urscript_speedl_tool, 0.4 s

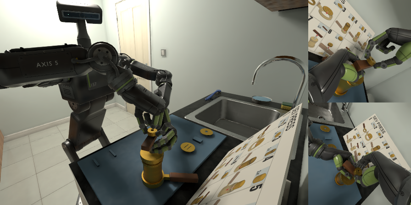R -11 222 345, -1 100 0, 99 1 -12, 20, tips 14 29 124, 24 65 124, 6 64 125, -10 40 61, -21 40 54. L -11 278 342, -58 15 -80, -81 1 59, 5, tips 16 -35 124, 25 -54 125, 7 -55 125, -11 -43 56, -22 -41 51. Base. Camera 420, -1 37 93, 100 3 0

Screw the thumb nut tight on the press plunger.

speedl(in_tool([0.000, 0.000, 0.003, 0.01, 0.02, 1.57]), a=5) # right
rq_move(241) # right
set_thumb([0.000, 0.000, 0.000]) # right
set_index([0.000, 0.000, 0.000]) # right
set_middle([0.000, 0.000, 0.000]) # right
set_ring([0.000, 0.002, -0.006]) # right
set_little([-0.002, 0.002, -0.008]) # right
speedl(in_tool([0.000, 0.000, 0.000, 0.00, 0.00, 0.00]), a=5) # left
rq_move(255) # left
set_thumb([0.000, 0.000, 0.000]) # left
set_index([0.000, 0.000, 0.000]) # left
set_middle([0.000, 0.000, 0.000]) # left
set_ring([0.000, 0.000, 0.000]) # left
set_little([0.000, 0.000, 0.000]) # left
set_base([0.000, 0.000, 0.000])
